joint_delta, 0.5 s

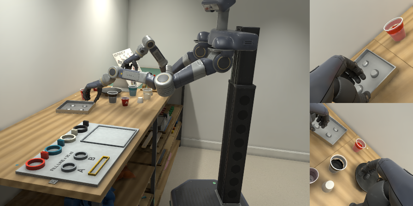R joints 29 57 -43 101 26 -106 34, 546 -188 169, 0 0 -100, 99 -11 0, 61, tips 15 9 124, 24 85 126, 7 85 125, -10 40 66, -21 39 60. L joints 6 69 -62 43 45 -42 14, 749 20 63, 22 -9 -97, -91 35 -24, 26, tips 15 -27 124, 21 -67 125, 4 -67 125, -12 -68 122, -27 -70 109. Torso joints 572. Base. Camera 476 1629 538, -5 -96 -29, -100 4 4

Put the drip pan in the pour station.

R500500500500500500500501t500500500i500499500r500500500l500500500 L493481503477497532489501t500500500i500501501l500500500 B500500500
